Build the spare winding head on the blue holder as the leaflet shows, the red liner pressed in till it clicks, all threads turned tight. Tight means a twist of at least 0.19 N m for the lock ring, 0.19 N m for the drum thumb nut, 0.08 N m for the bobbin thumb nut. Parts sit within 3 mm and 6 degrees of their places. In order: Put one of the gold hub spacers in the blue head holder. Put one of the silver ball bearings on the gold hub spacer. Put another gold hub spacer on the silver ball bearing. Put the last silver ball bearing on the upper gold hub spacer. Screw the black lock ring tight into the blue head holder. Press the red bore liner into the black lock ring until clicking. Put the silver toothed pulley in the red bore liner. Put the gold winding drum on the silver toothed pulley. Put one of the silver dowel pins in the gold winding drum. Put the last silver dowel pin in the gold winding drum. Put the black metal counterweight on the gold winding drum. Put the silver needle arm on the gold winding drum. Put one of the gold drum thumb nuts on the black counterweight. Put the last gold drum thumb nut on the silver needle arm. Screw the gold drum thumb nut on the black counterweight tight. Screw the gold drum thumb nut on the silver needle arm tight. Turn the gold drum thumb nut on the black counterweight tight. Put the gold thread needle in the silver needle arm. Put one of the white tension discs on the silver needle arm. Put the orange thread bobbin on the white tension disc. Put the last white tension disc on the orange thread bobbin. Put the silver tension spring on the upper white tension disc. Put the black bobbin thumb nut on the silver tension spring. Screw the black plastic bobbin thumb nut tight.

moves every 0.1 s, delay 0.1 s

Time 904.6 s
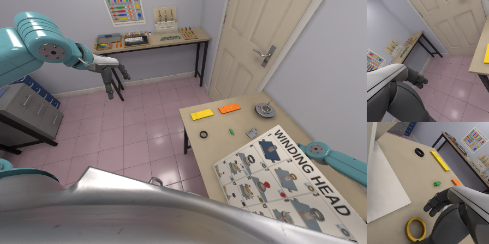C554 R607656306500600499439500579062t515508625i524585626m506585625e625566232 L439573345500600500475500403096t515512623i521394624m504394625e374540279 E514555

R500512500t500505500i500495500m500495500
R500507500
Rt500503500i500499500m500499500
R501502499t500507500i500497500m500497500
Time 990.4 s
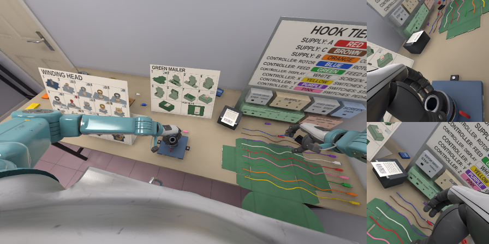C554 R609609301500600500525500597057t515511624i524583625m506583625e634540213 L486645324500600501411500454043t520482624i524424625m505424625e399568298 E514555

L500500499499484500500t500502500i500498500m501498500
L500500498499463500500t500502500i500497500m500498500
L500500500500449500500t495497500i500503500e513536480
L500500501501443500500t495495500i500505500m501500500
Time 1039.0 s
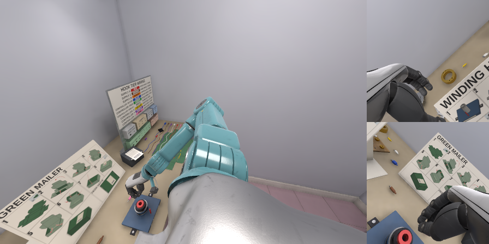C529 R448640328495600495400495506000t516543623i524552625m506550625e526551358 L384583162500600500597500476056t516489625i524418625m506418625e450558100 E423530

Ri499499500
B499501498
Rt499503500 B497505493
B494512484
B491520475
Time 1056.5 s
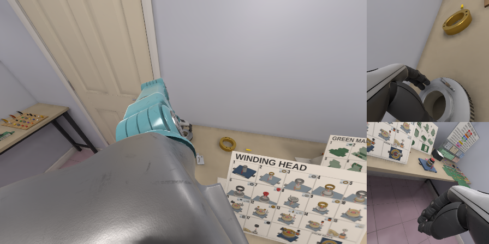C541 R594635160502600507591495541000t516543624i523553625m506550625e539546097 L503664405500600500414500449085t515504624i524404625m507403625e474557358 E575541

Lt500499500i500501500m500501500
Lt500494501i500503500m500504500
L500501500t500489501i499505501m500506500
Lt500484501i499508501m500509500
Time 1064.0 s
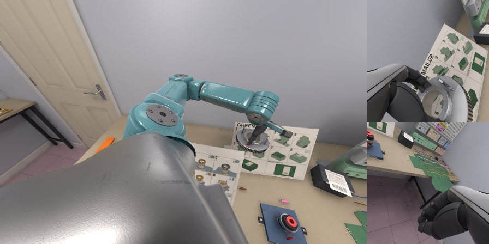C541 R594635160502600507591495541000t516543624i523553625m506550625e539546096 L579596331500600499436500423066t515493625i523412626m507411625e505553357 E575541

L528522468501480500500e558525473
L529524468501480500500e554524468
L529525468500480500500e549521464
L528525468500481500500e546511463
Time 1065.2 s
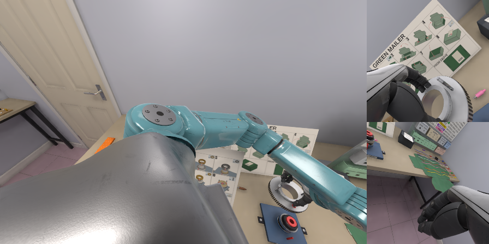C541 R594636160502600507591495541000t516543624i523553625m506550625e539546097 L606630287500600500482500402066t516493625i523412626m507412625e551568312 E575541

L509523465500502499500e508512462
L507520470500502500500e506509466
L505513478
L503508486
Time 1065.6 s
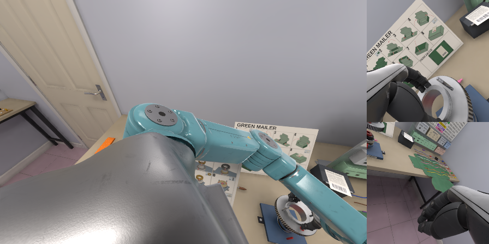C541 R594636160502600507591495541000t516543624i523553625m506550625e539546097 L610640275499600500480500402066t516493625i523412626m507412625e553572298 E575541

L502502494500501499500
L501499498
hold
hold
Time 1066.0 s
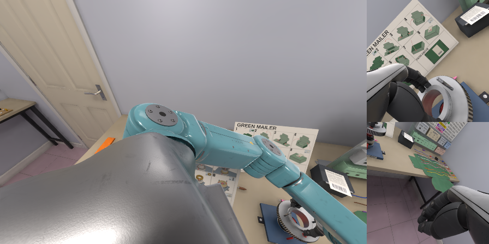C541 R594636160502600507591495541000t516543624i523553625m506550625e539546097 L610641273500600500479500402066t516493625i523412626m507412625e554573296 E575541

hold
L500500500500499501500
L501502500
L502505499500499501500
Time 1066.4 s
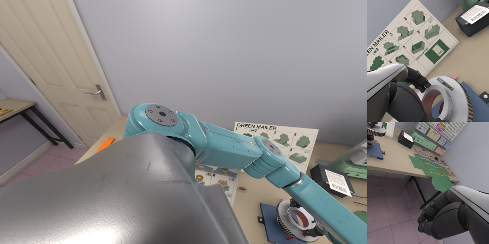C541 R594636160502600507591495541000t516543624i523553625m506550625e539546097 L610642273499600500480500402066t516493625i523412626m507412625e554573295 E575541

L502506499500499501500
L501508500
L500508500
L500509500
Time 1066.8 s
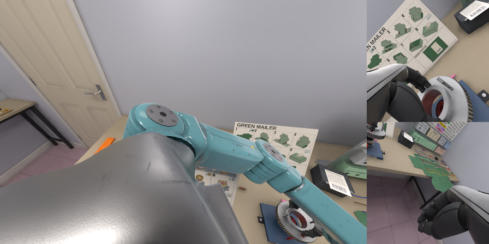C541 R594636160502600507591495541000t516543624i523553625m506550625e539546097 L611646273498600500481500402066t516493625i523412626m507412625e553575292 E575541

L500510499
L500513500
L500514500
L500515500
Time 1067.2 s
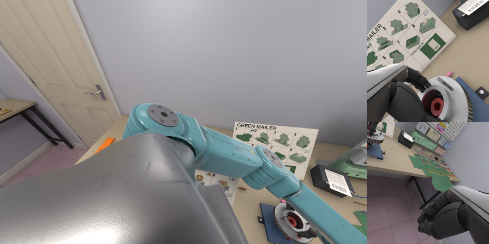C541 R594636160502600507591495541000t516543624i523553625m506550625e539546097 L611652273498600500481500402066t516493625i523413626m507412625e552577289 E575541

L500514500t501468495i499517499
L499513500
L500510499
L500506500
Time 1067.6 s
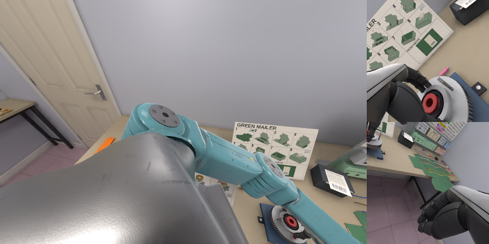C541 R594636160502600507591495541000t516543624i523553625m506550625e539546097 L611658273498600500481500402066t515493625i524413626m507412625e551580284 E575541

L500503500
hold
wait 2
L500500500t500484499i499509500m500508499
Lt500499500i500500501m500501500
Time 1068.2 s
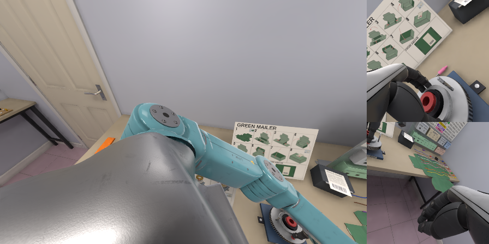C541 R594636160502600507591495541000t516543624i523553625m506550625e539546097 L611659273498600500481500402066t515493625i524413626m507412625e550580283 E575541

Lt500501500i500499500m500499500
Lt500501500i500498500m500498500
Lt500501500i500498500m500498500
Lt500502500i500497500m500497500
Lt501508500i500493500m500493500
Lt500507500i500495500m500495500
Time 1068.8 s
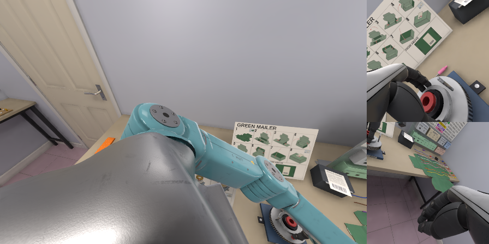C541 R594636160502600507591495541000t516543624i523553625m506550625e539546097 L611659273498600500481500402074t515497625i524408626m507408625e551580283 E575541

hold
hold
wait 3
L500498500
L500494500
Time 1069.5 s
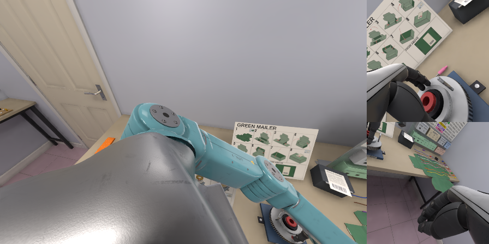C541 R594636160502600507591495541000t516543624i523553625m506550625e539546097 L611659273498600500481500402085t515503625i524404626m507404625e551580284 E575541

L500488501
L497482504500502500500e505492523
L493475510500504500500
L489470518500507501500
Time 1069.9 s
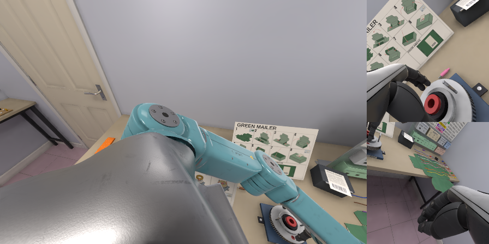C541 R594636160502600507591495541000t516543624i523553625m506550625e539546097 L610653274499600500479500402085t515503625i524404626m507404625e552577293 E575541

L484465526500509501500
L480463531500512500500
L478462534500513500500
L477461535500513501500e481475556
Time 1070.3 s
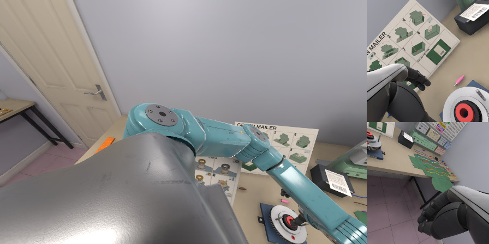C541 R594635160502600507591495541000t516543624i523553625m506550625e539546097 L603638285499600501465500406085t515503625i524404626m507404625e548570318 E575541

L477461535499514501500e477472553
L477462535499514501500e472472550
L477462536500514501500e467472546
L477461536500514501500
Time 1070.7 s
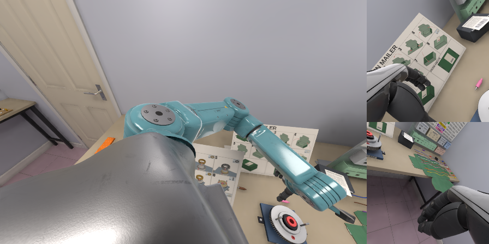C541 R594635160502600507591495541000t516543624i523553625m506550625e539546097 L594622300499600500447500415085t515503625i524404626m507404625e536559339 E575541

L477461535500513501500
L477462535500513500500m499500500
L478462535500514500500
L477465536500514501500
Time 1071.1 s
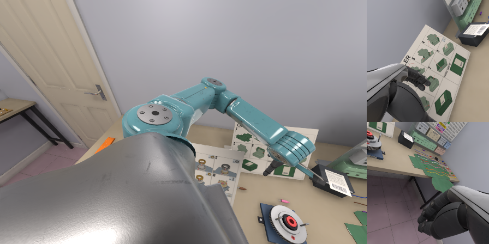C541 R594636160502600507591495541000t516543624i523553625m506550625e539546097 L584606315500600500431500428085t515503625i524404626m507404625e517548354 E575541

L476469537500514500500
L475478539500515500500
L473489541500516500500
L472500543500517500500
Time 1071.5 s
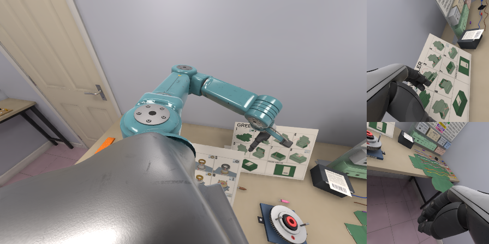C541 R594636160502600507591495541000t516543624i523553625m506550625e539546097 L574594331500600501417500444085t515503625i524404626m506404625e490542361 E575541

L471510544500517500500
L472514543500516500500
L475514538500515500500
L481512530500512500500e472497493
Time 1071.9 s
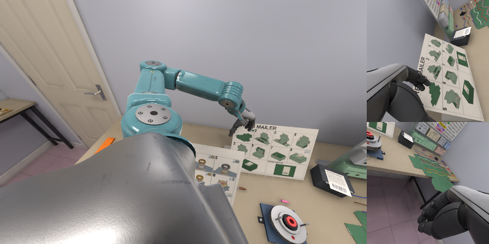C541 R594636160502600507591495541000t516543624i523553625m506550625e539546097 L562598349500600500406500466085t515503625i524404626m506404625e468539358 E575541

L487508521500508500500e483500496
L493504512500504500500
hold
hold
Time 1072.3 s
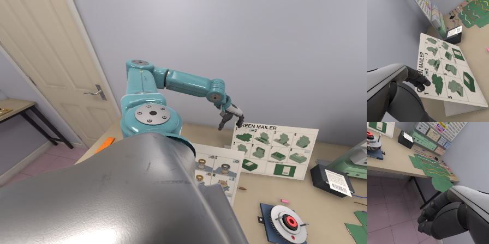C541 R594635160502600507591495541000t516543624i523553625m506550625e539546097 L558601356500600500403500475085t515503625i524404626m506404625e463539357 E575541

L500501500500500500500
hold
hold
B499500500
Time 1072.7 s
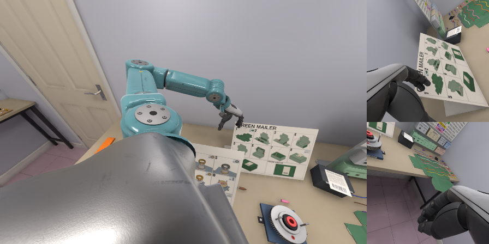C541 R594636160502600507591495541000t516543624i523553625m506550625e539546097 L557601356500600500403500476085t515503625i524404626m506404625e463539357 E575541

B494504500
B483510500
B470516500
B459522500
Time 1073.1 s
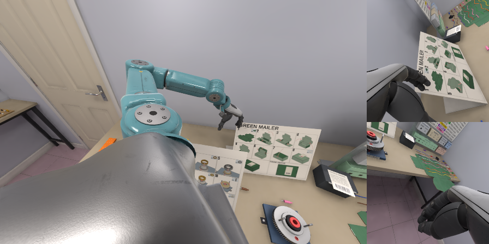C541 R594636160502600507591496541000t516543624i523553625m506550625e538546097 L557601357500600500403500475085t515503625i524404626m506404625e462539357 E575541

B452526500
B448528500
B448529500
B450528500
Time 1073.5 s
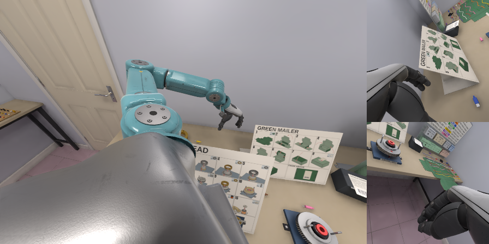C541 R594636160502600507591495541000t516543624i523553625m506550625e539546097 L558601357500600500403500476085t515503625i524404626m506404625e463539357 E575541

B455524500
B463520500
B474514500
B487507500
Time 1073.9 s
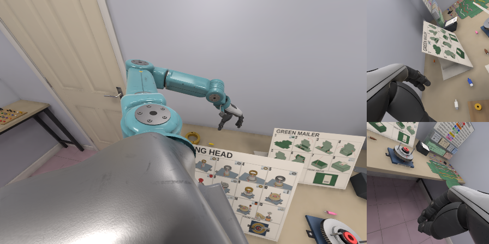C541 R595635160503600507591495541000t516543624i523553625m506550625e540546097 L558601356500600500403501476085t515503625i524404626m506404625e464539357 E575541

hold
hold
hold
hold
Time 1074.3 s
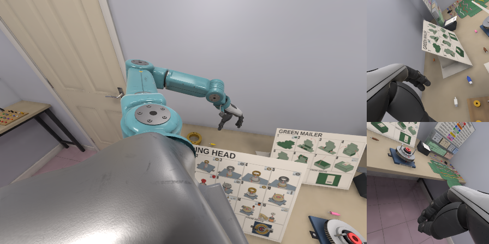C541 R594636160502600507591495541000t516543624i523553625m506550625e539546097 L557601357500600500403500476085t515503625i524404626m506404625e462539357 E575541

hold
hold
hold
L498502503499497500500t500499500m500503500
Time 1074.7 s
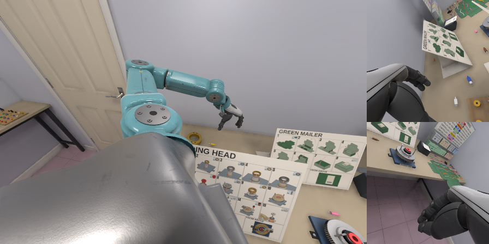C541 R594636160502600507591495541000t516543624i523553625m506550625e539546097 L557601356500600500403500476085t515503625i524404626m506404625e463539357 E575541

L494505506497492500500t500493500i500506500m500508500
L489509511494486501500t500490499i500510499m500512500
L486513516492480502500t500490499m500512500
L482517520490475502500t500490500i500509500m500512500
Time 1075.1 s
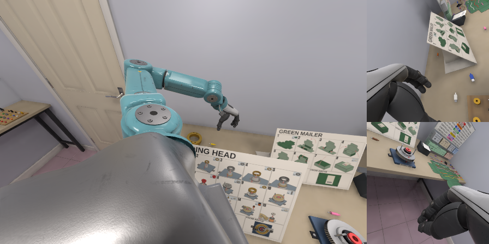C541 R594636160502600507591495541000t516543624i523553625m506550625e539546097 L554605361499600492409496458065t515494624i524413625m506415625e461538356 E575541

L479520523489471502500t500488500i500511500m500512500
L477522524489469502500t500488500i500512500m500511500
L477523524490468503500t500490500i500511500m500505500
L478523523490468503500t500498500i500505500m500503500
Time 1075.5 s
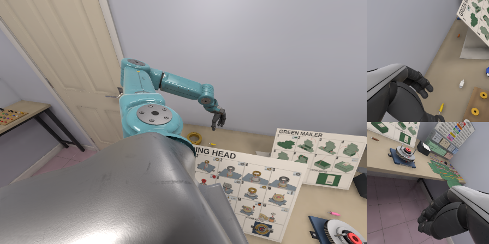C541 R594636160502600507591495541000t516543624i523553625m506550625e539546097 L545614370503597477436484425040t515481624i524425625m506427625e459538355 E575541

L478524523491469503500t500498500i500503500
L477525523492469503500t500501500
L477526523492468503500t500495499i500504499m500503499
L477527523493467504500t500498500i500501500m500501500
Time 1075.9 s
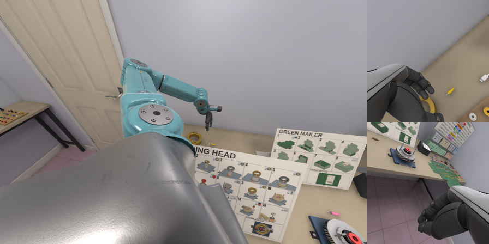C541 R594636160502600507591495541000t516543624i523553625m506550625e539546097 L536624379512594468477471407037t515480624i524429625m506428625e460538356 E575541

L477529523493468504500t500496500i500502500m500502500
L477530522494468504500t501492499i499503500m500503499
L477531522495468504500t500500501i500499500m500499500
L477531522496467504500t500502500
